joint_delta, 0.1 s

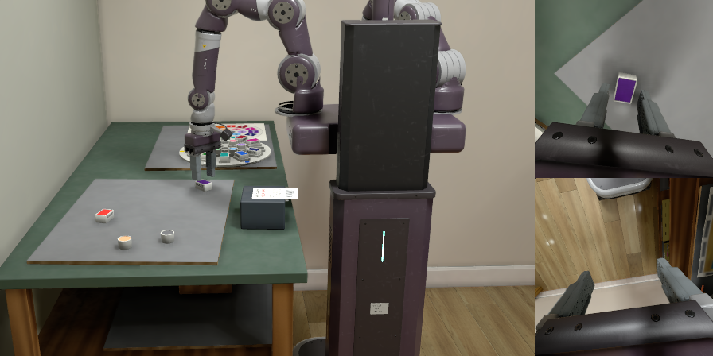R joints -23 41 14 104 0 21 23, 412 -35 77, 0 0 -100, 0 100 0, 94. L joints 78 13 54 104 1 8 -37, 119 456 53, 0 1 -100, -66 75 0, 43. Torso joints 733. Base. Camera -1643 347 637, 95 -4 -32, -4 -100 0

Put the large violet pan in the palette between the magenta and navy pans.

L505517508488502487481500 B500500500
